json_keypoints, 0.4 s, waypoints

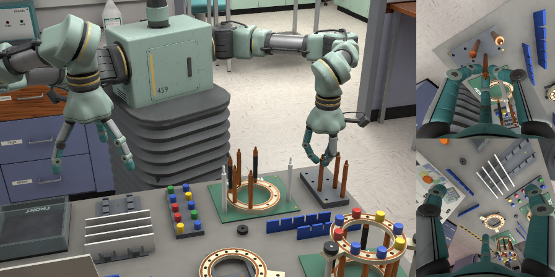R 443 -362 272, 0 0 -100, 0 100 0, 142, tips 0 -82 147, 71 41 147, -71 41 147. L 531 193 118, 0 0 -100, 96 -29 0, 12, tips 0 13 146, 13 -7 147, -12 -7 147. Base. Camera 1258 -588 730, -76 46 -47, 53 85 -3
{"right": {"points": [443.3, -362.6, 391.9, 443.1, -443.5, 271.9, 443.0, -281.4, 272.0], "thumb": [0.0, -81.8, 146.7], "index": [70.7, 40.8, 146.7], "middle": [-70.7, 40.8, 146.7]}, "left": {"points": [530.2, 193.0, 237.6, 545.9, 188.6, 117.7, 515.3, 197.8, 117.6], "thumb": [0.0, 13.3, 146.5], "index": [12.6, -7.3, 146.7], "middle": [-12.2, -7.1, 146.6]}, "base": [0.0, 0.0, 0.000]}

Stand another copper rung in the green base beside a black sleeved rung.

{"right": {"points": [443.3, -362.6, 391.8, 443.4, -443.5, 271.7, 443.2, -281.4, 271.9]}, "left": {"points": [528.8, 191.4, 251.8, 538.6, 188.8, 131.8, 519.4, 194.5, 131.8], "thumb": [0.0, -4.8, 136.7], "index": [-9.7, 5.5, 131.8], "middle": [10.7, 5.5, 131.8]}, "base": [-0.6, -0.3, 0.000]}
